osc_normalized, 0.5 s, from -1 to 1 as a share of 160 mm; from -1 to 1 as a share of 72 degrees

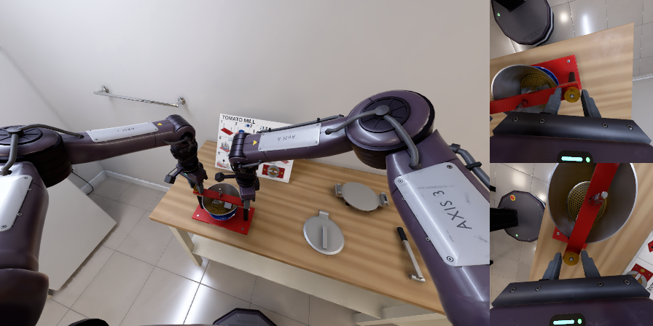R 508 31 160, 0 0 -100, 98 21 0, 38. L 553 234 160, 0 0 -100, 51 86 0, 38. Base. Head 4 45. Camera 139 8 733, 70 5 -71, 7 -100 0

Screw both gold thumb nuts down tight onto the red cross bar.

[0.000, 0.001, -0.001, 0.004, 0.001, 0.169, 0.31, -0.003, 0.001, 0.003, 0.001, 0.003, 0.747, 0.31, 0.000, 0.000, 0.000, 0.000, 0.000]
